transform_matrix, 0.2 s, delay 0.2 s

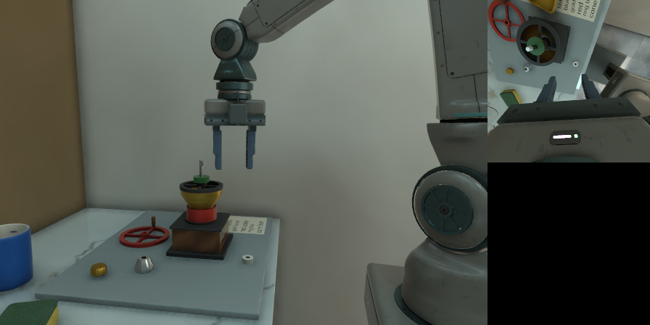R 429 -102 208, 0 0 -100, -91 -42 0, 50. Camera 258 504 316, 24 -96 -17, -97 -25 1
matrix: 0.419 -0.908 0.001 0.429 -0.908 -0.419 -0.004 -0.102 0.004 0.000 -1.000 0.208; gripper: 0.050

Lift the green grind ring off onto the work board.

matrix: 0.418 -0.908 -0.002 0.504 -0.908 -0.418 -0.003 -0.132 0.002 0.003 -1.000 0.228
